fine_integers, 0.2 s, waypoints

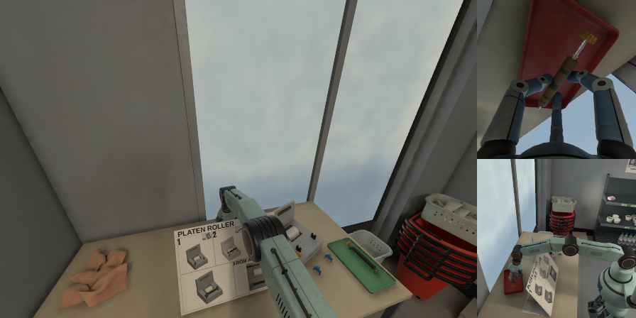R 746 85 903, 19 5 -98, 95 24 19, 31, tips 0 -16 148, 23 14 147, -24 14 146. Base. Camera 58 187 1609, 89 -23 -39, -25 -97 0
74606,8504,90344,18523,23780,2303,3111,0,-1592,14811,2300,1403,14673,-2380,1438,14648,0,0,0

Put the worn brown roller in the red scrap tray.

74575,8477,90368,18521,23780,2313,1632,0,-1084,14621,2269,1110,14616,-2424,1208,14622,18,-36,3
